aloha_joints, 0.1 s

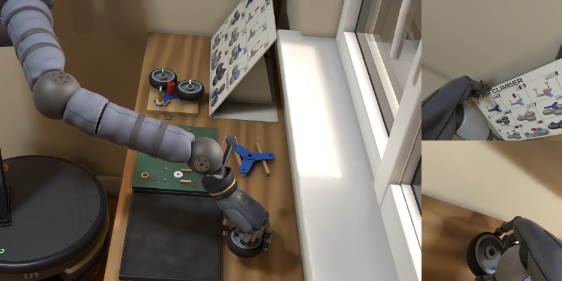R joints 52 82 -63 58 80 -42 20, 480 -751 817, 0 0 -100, 78 -62 0, 49, tips 15 5 124, 15 93 126, 6 44 66, -10 40 59, -21 41 53. L joints 87 -7 -36 71 26 -115 41, 610 -23 1139, 0 0 -100, -100 0 0, 96, tips 15 12 123, 21 -106 124, 4 -106 125, -13 -107 122, -28 -104 102. Torso joints 609. Camera 111 -1605 1815, 24 74 -63, 97 -24 8
[1.518, -0.117, -0.635, 1.246, 0.450, -2.009, 0.717, 1.00, 0.015, 0.012, 0.123, 0.021, -0.106, 0.124, 0.004, -0.106, 0.125, -0.013, -0.107, 0.122, -0.028, -0.104, 0.102, 0.900, 1.437, -1.107, 1.020, 1.394, -0.734, 0.341, 0.51, 0.015, 0.005, 0.124, 0.015, 0.093, 0.126, 0.006, 0.044, 0.066, -0.010, 0.040, 0.059, -0.021, 0.041, 0.053, 0.609]

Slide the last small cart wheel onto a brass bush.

[1.517, -0.116, -0.634, 1.248, 0.450, -2.009, 0.717, 1.00, 0.015, 0.012, 0.123, 0.021, -0.106, 0.124, 0.004, -0.106, 0.125, -0.013, -0.107, 0.122, -0.028, -0.104, 0.102, 0.845, 1.519, -1.111, 1.177, 1.507, -0.678, 0.225, 0.35, 0.016, 0.026, 0.123, 0.016, 0.070, 0.126, 0.006, 0.044, 0.064, -0.010, 0.041, 0.057, -0.021, 0.041, 0.052, 0.609]
